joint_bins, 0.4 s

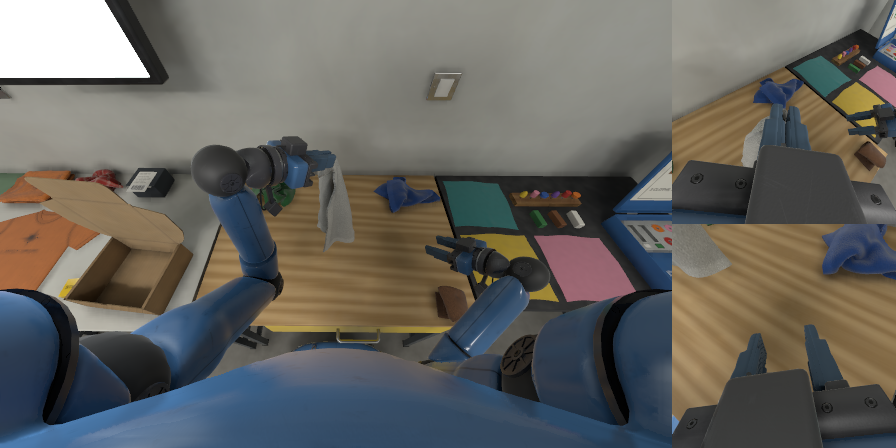R joints 44 -5 130 57 -105 -58, 425 -299 957, 63 52 -58, 64 -77 0, 43. L joints -9 30 145 38 -110 -3, 489 20 1227, 60 -69 -40, -75 -66 0, 5. Torso joints 637. Base. Head 0 56. Camera 101 0 1551, 56 0 -83, 0 -100 0

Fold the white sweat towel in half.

128 128 128 128 128 128 116 138 146 124 161 134 136 19 128 128 128 128 128 128
